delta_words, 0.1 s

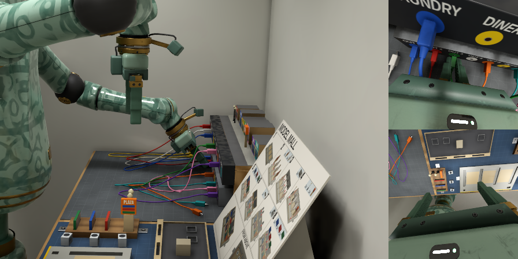R -116 240 1171, 0 100 0, 18 0 -98, 110. L 49 507 1730, 64 77 3, 3 1 -100, 11. Base. Camera 539, 1 23 97, 100 -3 0

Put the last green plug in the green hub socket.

R right 1 down 1 tipaway 0 L right 13 tipaway 0 close 11 B500500500
